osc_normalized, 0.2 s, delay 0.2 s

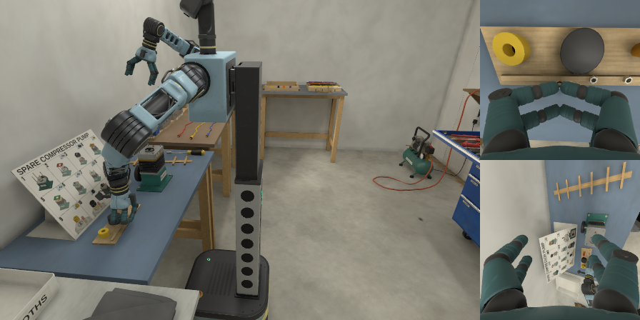R 403 -144 474, 38 10 -92, -93 2 -38, 93, tips 18 -55 131, 19 55 131, -19 55 131, -19 -55 131. L 316 314 23, 0 0 -100, 7 -100 0, 1, tips 19 8 108, 19 -9 108, -19 -6 108, -19 7 108. Base. Camera -204 1111 667, 11 -90 -42, -99 -12 0

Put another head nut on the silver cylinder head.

[0.000, -0.191, -0.163, -0.025, 0.010, -0.103, -0.68, 0.000, 0.000, 0.000, 0.000, 0.000, 0.000, 0.000, 0.000, 0.000, 0.000, 0.000, 0.000, -0.012, -0.159, 0.191, 0.011, 0.002, -0.014, 1.00, 0.000, 0.000, 0.000, 0.000, 0.000, 0.000, 0.000, 0.000, 0.000, 0.000, 0.000, 0.000, 0.000, 0.000, 0.000]
